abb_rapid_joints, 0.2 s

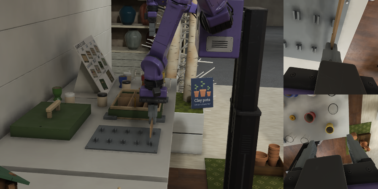R joints 127 100 68 123 -37 -134 75, 361 -429 282, -1 0 -100, -1 -100 0, 74. L joints 157 45 -33 128 -67 -23 -64, 295 445 72, 0 0 -100, -100 0 0, 3. Torso joints 833. Base. Camera 222 1701 533, 9 -96 -28, -100 -10 2
T_ROB_R: MoveAbsJ [127.0,100.0,67.9,122.9,-37.0,-134.2,75.0], vmax, fine, tool0;
T_ROB_R: g_MoveTo 74.0;
T_ROB_L: MoveAbsJ [156.9,44.7,-33.0,127.5,-66.7,-23.1,-63.8], vmax, fine, tool0;
T_ROB_L: g_MoveTo 2.9;
Set_torso [832.8];
Set_base [0.0,0.0,0.0];

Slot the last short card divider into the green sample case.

T_ROB_R: MoveAbsJ [125.9,98.2,57.5,118.8,-53.5,-116.9,62.0], vmax, fine, tool0;
T_ROB_R: g_MoveTo 70.5;
T_ROB_L: MoveAbsJ [160.7,38.1,-31.1,131.9,-56.6,-24.8,-59.4], vmax, fine, tool0;
T_ROB_L: g_MoveTo 0.0;
Set_base [-0.1,0.0,0.0];
